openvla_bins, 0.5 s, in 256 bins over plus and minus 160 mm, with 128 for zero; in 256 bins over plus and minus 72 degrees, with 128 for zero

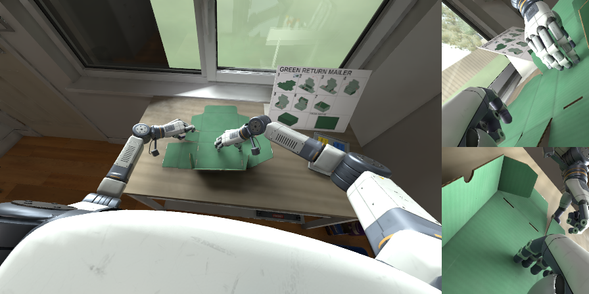R 37 13 735, -4 45 89, -100 -3 -3, 90, tips 15 -10 123, 20 94 126, 4 96 125, -13 92 121, -27 89 109. L -161 -65 774, 47 15 87, -80 48 35, 27, tips 13 -18 106, 16 -76 107, 6 -43 74, -10 -40 66, -21 -39 59. Base. Head 10 57. Camera 1377, 0 -55 -84

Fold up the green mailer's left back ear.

128 128 128 128 128 128 199 128 128 128 128 128 128 128 128 128 128 128 128 128 128 128 133 116 114 121 141 113 62 130 128 128 128 128 128 128 128 128 128 128 128 128 128 128 128 128 128 128 128
